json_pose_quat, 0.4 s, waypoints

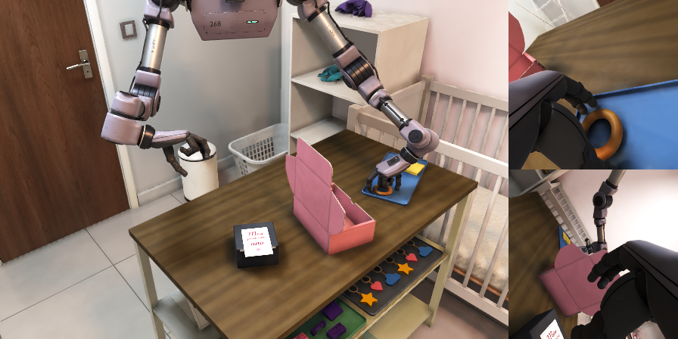R 487 -163 1074, 23 52 -83, -46 81 38, 60, tips 15 9 125, 24 85 126, 5 84 125, -11 40 66, -27 38 60. L 329 484 821, 0 -1 -100, 12 99 -1, 80, tips 15 0 124, 25 -94 125, 5 -94 125, -11 -40 66, -27 -38 59. Base. Camera 1501 -103 1656, -85 9 -52, 12 99 -3
{"right": {"position": [0.487, -0.163, 1.074], "rotation": [0.175, -0.201, 0.934, 0.239], "gripper": 0.060, "thumb": [0.015, 0.009, 0.125], "index": [0.024, 0.085, 0.126], "middle": [0.005, 0.084, 0.125], "ring": [-0.011, 0.040, 0.066], "little": [-0.027, 0.038, 0.060]}, "left": {"position": [0.329, 0.484, 0.821], "rotation": [0.002, -0.061, -0.998, 0.004], "gripper": 0.080, "thumb": [0.015, 0.000, 0.124], "index": [0.025, -0.094, 0.125], "middle": [0.005, -0.094, 0.125], "ring": [-0.011, -0.040, 0.066], "little": [-0.027, -0.038, 0.059]}, "base": [0.000, 0.000, 0.000]}

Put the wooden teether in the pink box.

{"right": {"gripper": 0.061, "middle": [0.005, 0.085, 0.125]}, "left": {"position": [0.329, 0.485, 0.820], "rotation": [0.002, -0.061, -0.998, 0.002], "gripper": 0.069, "thumb": [0.015, -0.006, 0.124], "index": [0.024, -0.088, 0.125], "middle": [0.005, -0.087, 0.125]}}
